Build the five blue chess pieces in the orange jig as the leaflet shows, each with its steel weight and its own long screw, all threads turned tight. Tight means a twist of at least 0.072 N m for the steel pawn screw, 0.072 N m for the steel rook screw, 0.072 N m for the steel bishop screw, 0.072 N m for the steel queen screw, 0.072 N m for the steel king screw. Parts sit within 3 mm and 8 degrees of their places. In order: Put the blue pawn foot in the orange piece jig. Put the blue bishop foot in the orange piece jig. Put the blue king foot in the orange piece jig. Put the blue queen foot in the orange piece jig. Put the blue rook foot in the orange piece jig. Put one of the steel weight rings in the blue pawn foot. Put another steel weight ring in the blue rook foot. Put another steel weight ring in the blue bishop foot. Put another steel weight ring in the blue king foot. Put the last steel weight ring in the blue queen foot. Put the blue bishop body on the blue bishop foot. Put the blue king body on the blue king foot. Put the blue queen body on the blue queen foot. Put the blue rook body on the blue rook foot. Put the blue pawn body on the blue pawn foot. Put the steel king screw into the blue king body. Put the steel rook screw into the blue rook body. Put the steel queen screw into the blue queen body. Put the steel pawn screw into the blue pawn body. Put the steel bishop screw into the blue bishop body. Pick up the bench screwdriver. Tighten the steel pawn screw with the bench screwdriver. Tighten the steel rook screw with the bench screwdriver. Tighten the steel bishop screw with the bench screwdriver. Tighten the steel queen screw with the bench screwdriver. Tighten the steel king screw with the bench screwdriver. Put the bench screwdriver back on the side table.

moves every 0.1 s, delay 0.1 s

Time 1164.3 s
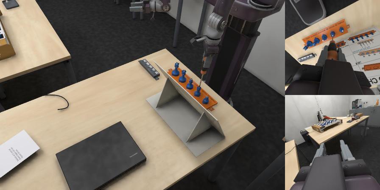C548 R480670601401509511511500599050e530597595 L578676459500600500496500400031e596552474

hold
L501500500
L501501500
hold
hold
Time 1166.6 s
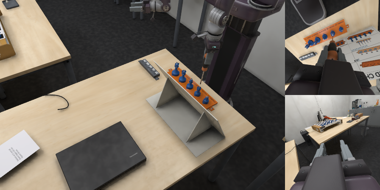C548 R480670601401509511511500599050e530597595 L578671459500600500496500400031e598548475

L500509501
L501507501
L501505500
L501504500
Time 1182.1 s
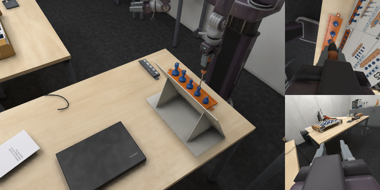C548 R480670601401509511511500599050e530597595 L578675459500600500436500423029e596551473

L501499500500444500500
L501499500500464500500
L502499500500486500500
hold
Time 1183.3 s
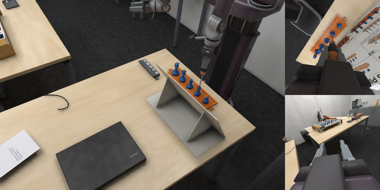C548 R480670601401509511511500599050e530597595 L578678459500600500434500425029e595554473

L501503499500562500500
L501503500501562500500
L502503500501563501500
L502502500501563501500
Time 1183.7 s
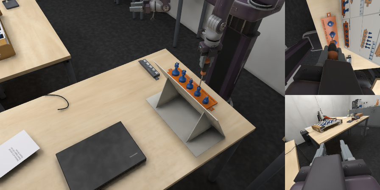C548 R480670601401509511511500599050e530597595 L577678459500600500400500505029e595554472

L502502500500562500500
L502502500500562500500
L502502501500562500500
L502502501501563500500
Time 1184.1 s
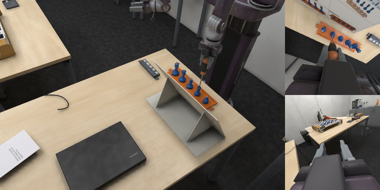C548 R480670601401509511511500599050e530597595 L577678459500600500441500581029e595554472

L502502500501562500500
L502502500500563500500
L502502500500562500500
L502502500500562500500
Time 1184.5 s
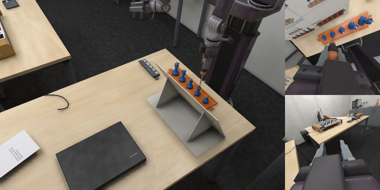C548 R480670601401509511511500599050e530597595 L577678459500600500527500596029e595554472

L502502500500563500500
L502502500500563500500
L502502499500562500500
L502502499500563500500
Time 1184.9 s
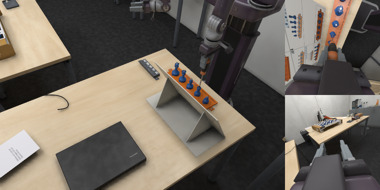C548 R480670601401509511511500599050e530597595 L578678459500600500592499539029e594554472

L501501500500558501500
L501497500
L501493500500501500500
L501493500500470500500
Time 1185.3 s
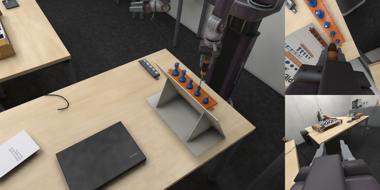C548 R480670601401509511511500599050e530597595 L578678459500600500598500480029e595553473

L502496500500451500500
L502498500500441500500
L501499500500440500500
L500499500499439500500
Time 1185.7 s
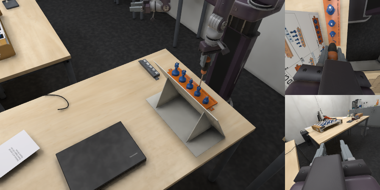C548 R480670601401509511511500599050e530597595 L578676459500600500587500548029e595552473

L501499500499440500500
L501499500500439500500
L501500500500439500500
L501499500500439500500
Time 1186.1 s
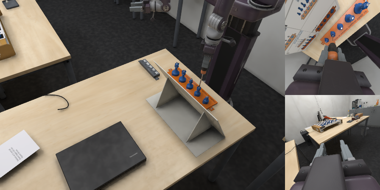C548 R480670601401509511511500599050e530597595 L578676459500600500519500598029e595552473

L501499500500439500500
L501499500500440500500
L501499500500440500500
L501499500500440500500
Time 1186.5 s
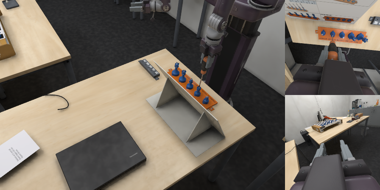C548 R480670601401509511511500599050e530597595 L578676459500600500437500577029e595552473

L501499500500439500500
L501500500499439500500
L501500500499440500500
L501499501500440500500
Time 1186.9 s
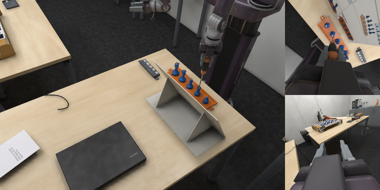C548 R480670601401509511511500599050e530597595 L578676459500600500400500500029e595552473

L501498500500440500500
L501499500499440500500
L501499500499439500500
L501499500499440500500
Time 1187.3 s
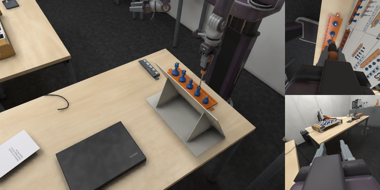C548 R480670601401509511511500599050e530597595 L578676459500600500436500423029e595552473

L502499500500444500500
L502499500500463500500
L501499500500486500500
hold
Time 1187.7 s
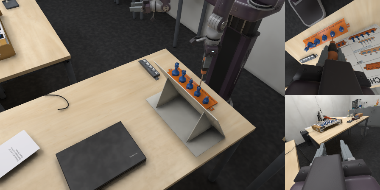C548 R480670601401509511511500599050e530597595 L578676459500600500496500400029e596552473

hold
L501500501
L501501502
L501501502
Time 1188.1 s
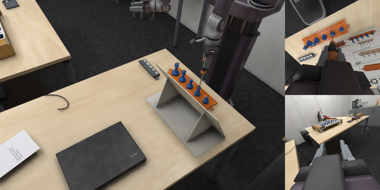C548 R480670601401509511511500599050e530597595 L577677459500600500496500400029e595553473

hold
hold
L501504500
L501508500500504500500
L502506500500525501500
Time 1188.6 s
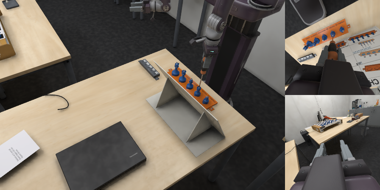C548 R480670601401509511511500599050e530597595 L577678459501600500495500400029e594554473

L502503500500548501500
L503502499500559500500
L503502498500562500500
L502502499500563500500
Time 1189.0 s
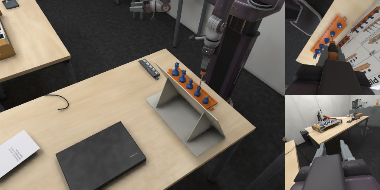C548 R480670601401509511511500599050e530597595 L578678459500600500434500425029e595554472

L502502499500562500500
L502502500500562500500
L502502500501562500500
L501502500501563500500
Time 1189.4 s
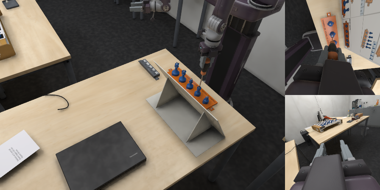C548 R480670601401509511511500599050e530597595 L578679459500600500400500504029e595554472

L501502500500563500500
L502502500500562500500
L502502500500562500500
L502502500501563500500
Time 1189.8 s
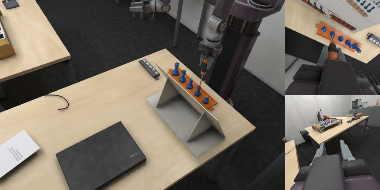C548 R480670601401509511511500599050e530597595 L578679459500600500441500581029e594554472

L502502500501563500500
L502502500500562500500
L502502500500562500500
L502502500500562500500
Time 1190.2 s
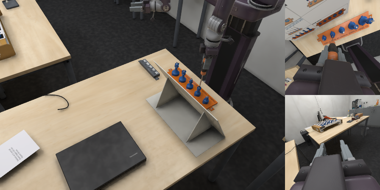C548 R480670601401509511511500599050e530597595 L578679459500600500527500596029e594554472

L502502500500562500500
L502502500500562500500
L501502500500562500500
L501502500500562500500
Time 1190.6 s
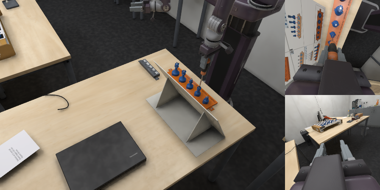C548 R480670601401509511511500599050e530597595 L578679459500600500592500539029e594554472

L501501499500558500500
L502497499
L502493500500501500500
L502493500500470500500
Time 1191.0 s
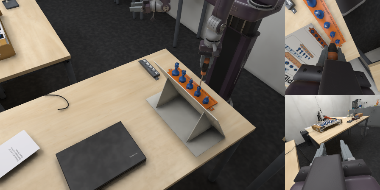C548 R480670601401509511511500599050e530597595 L578678459501600500598499480029e595553472

L501496500500450500500
L501499500500441500500
L500499500499440500500
L501499500499440500500
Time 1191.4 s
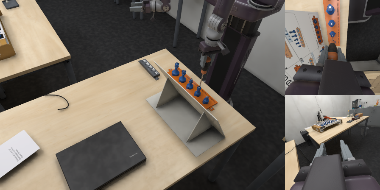C548 R480670601401509511511500599050e530597595 L578677459500600500588500548029e595553473

L501499500500440500500
L501499500500439500500
L501499500500439500500
L501499501500440500500
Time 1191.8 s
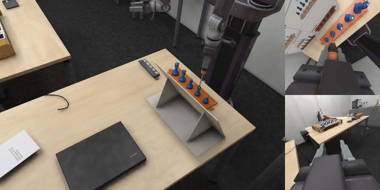C548 R480670601401509511511500599050e530597595 L578677459500600500519500598029e595553473

L501499501500440500500
L501499500499439500500
L501499500499439500500
L501499500500439500500
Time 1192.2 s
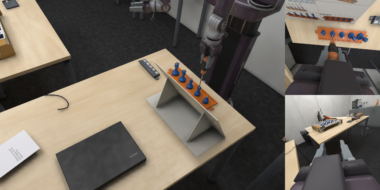C548 R480670601401509511511500599050e530597595 L578677459500600500436500577029e595553473

L501499500500440500500
L501500500500440500500
L501500500499440500500
L501499500499440500500
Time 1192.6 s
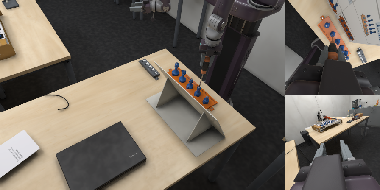C548 R480670601401509511511500599050e530597595 L578677459500600500400500501029e595553473

L501498500499439501500
L501499501500439501500
L502499501500439500500
L501499500500439500500
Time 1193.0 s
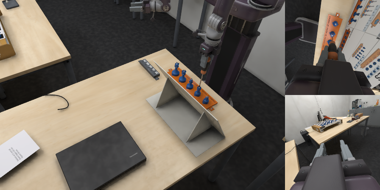C548 R480670601401509511511500599050e530597595 L578677459500600500436500423029e595553473

L501499500499444500500
L501500500500464500500
L501499500500486500500
L501499500
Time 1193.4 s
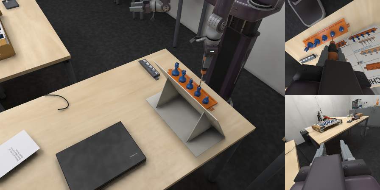C548 R480670601401509511511500599050e530597595 L578677459500600500495500400029e595553473

hold
L502500500
L501505500
L501509501500504500500
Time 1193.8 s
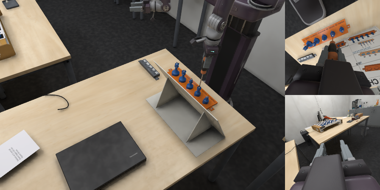C548 R480670601401509511511500599050e530597595 L578677459500600500495500400029e595554473

L501507500500525500500
L502504500500547500500
L502503499501559500500
L502503499501562500500
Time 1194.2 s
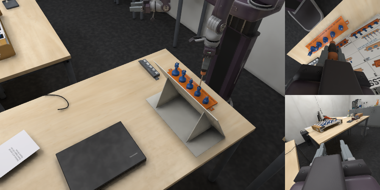C548 R480670601401509511511500599050e530597595 L578679459500600500452500412029e594555472

L502503499500562500500
L502503499500563501500
L502503500500563501500
L502503500500562500500
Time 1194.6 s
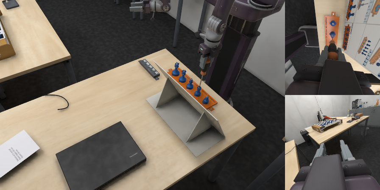C548 R480670601401509511511500599050e530597595 L578679459500600500401500483029e594555472

L501503500500562500500
L501502500501563500500
L502502500501562500500
L502502500501563500500
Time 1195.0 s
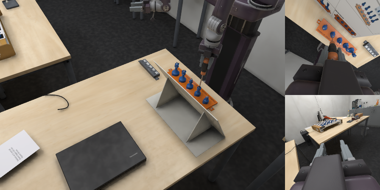C548 R480670601401509511511500599050e530597595 L578679459500600500425500566029e594555472

L502502500500562500500
L502502500500562500500
L502502500501562500500
L502502500501562500500
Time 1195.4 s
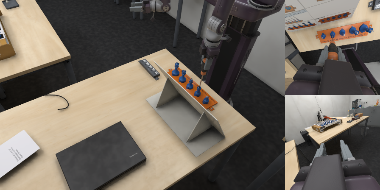C548 R480670601401509511511500599050e530597595 L578679459500600500505500600029e594555472

L502502500500563500500
L502502500500563500500
L502502500500562500500
L502502500500563500500
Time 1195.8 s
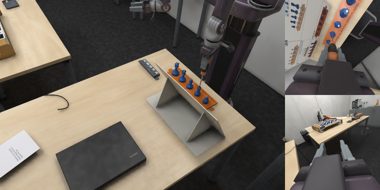C548 R480670601401509511511500599050e530597595 L578679459500600500581500558029e594555472

L502502500500562500500
L501502500501557500500
L501497500
L502493500500500500500
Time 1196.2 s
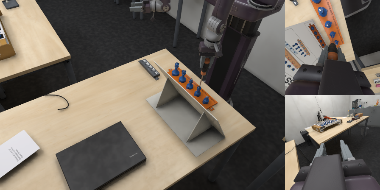C548 R480670601401509511511500599050e530597595 L578679459501600500598499480029e594555472

L502493500500471501500
L502496501500451500500
L501499500500442500500
L500499500499440500500
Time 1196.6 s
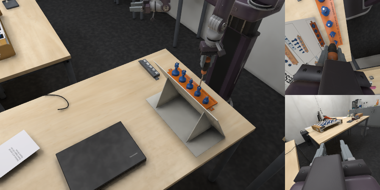C548 R480670601401509511511500599050e530597595 L578677459500600500596500527029e595553472

L501499500499439500500
L501499500500440500500
L501499500500440500500
L501499500500439500500
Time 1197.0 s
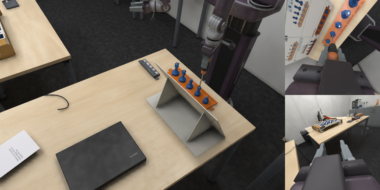C548 R480670601401509511511500599050e530597595 L578678459500600500541500591029e595553472

L501499500500439500500
L501500500500439500500
L501500500500439500500
L501499501500440500500
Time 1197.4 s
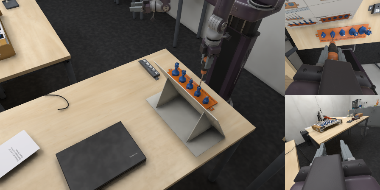C548 R480670601401509511511500599050e530597595 L578678459500600500455500589029e594553472

L501499501500439500500
L501499500500439500500
L501499500500440500500
L501499500499440500500
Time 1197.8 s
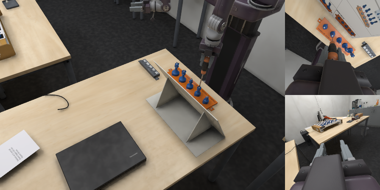C548 R480670601401509511511500599050e530597595 L578678459500600500402500522029e594553472

L501499500499440500500
L501499500500440500500
L501499500500440500500
L501499500499440500500
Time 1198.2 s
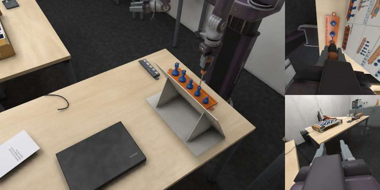C548 R480670601401509511511500599050e530597595 L578678459500600500421500439029e594553472

L501499501499440500500
L501499501499443500500
L501499500500464500500
L501499500500486500500
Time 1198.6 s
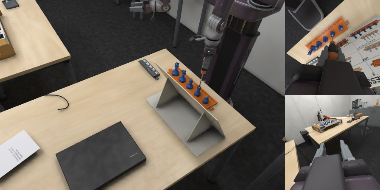C548 R480670601401509511511500599050e530597595 L578677459500600500491500400029e594553473

hold
hold
L501505500
L501509500500504500500
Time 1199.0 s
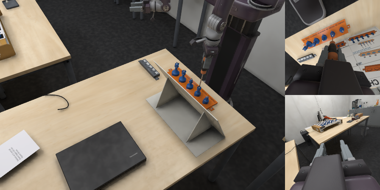C548 R480670601401509511511500599050e530597595 L578678459500600500496500400029e594554472

L501507499500525500500
L501503499500548501500
L502503499501560501500
L502503499500561500500
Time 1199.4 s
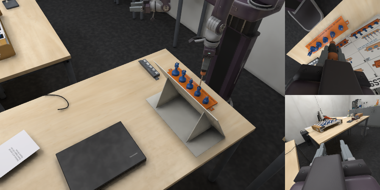C548 R480670601401509511511500599050e530597595 L578680459500600500452500412029e593555472

L502502499500562500500
L502502500500563500500
L501502500501562501500
L501502500501562501500
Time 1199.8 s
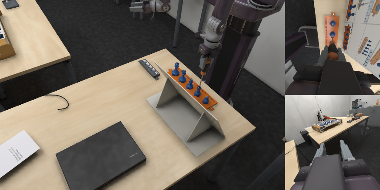C548 R480670601401509511511500599050e530597595 L578680459500600500402500482029e593555471

L502502500500563500500
L502502500500563500500
L501502500500563500500
L501502500501562500500
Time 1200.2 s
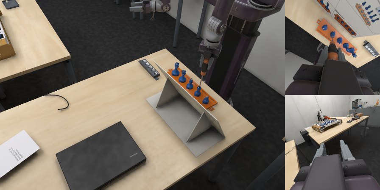C548 R480670601401509511511500599050e530597595 L578680459500600500425500566029e593555471

L502502500501563500500
L502502500501558500500
L502502500500538500500
L502502500500515500500
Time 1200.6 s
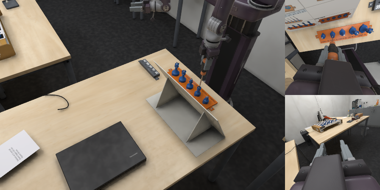C548 R480670601401509511511500599050e530597595 L578680459500600500498500600029e593555471

L502502500500504500500
hold
hold
L502502500500525500500
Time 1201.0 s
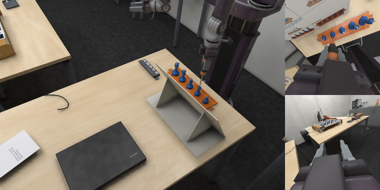C548 R480670601401509511511500599050e530597595 L578680459500600500504500600029e593555471

L502502500500546500500
L502501500500537500500
L502501500500515500500
hold
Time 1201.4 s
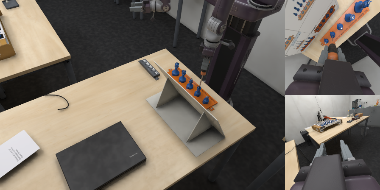C548 R480670601401509511511500599050e530597595 L578680459500600500546500589029e593555471

hold
L502501500500526500500
L502501500500546500500
L502501500500536500500
